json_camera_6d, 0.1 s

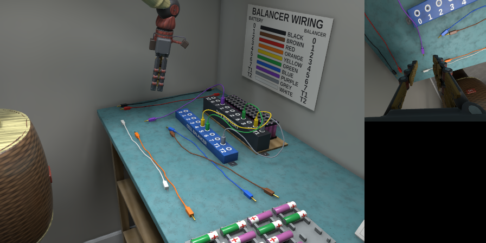R -97 -147 1186, -18 89 42, 12 45 -89, 40. Base. Camera 576, 0 -89 -45
{"arm": {"position": [-0.097, -0.147, 1.186], "rotation": [0.978, 0.106, 0.181, 0.116, 0.446, -0.887], "gripper": 0.040}, "base": [0.000, 0.000, 0.000]}

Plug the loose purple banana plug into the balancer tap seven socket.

{"arm": {"position": [-0.121, -0.140, 1.195], "rotation": [0.946, 0.035, 0.324, 0.278, 0.430, -0.859], "gripper": 0.040}, "base": [0.000, 0.000, 0.000]}
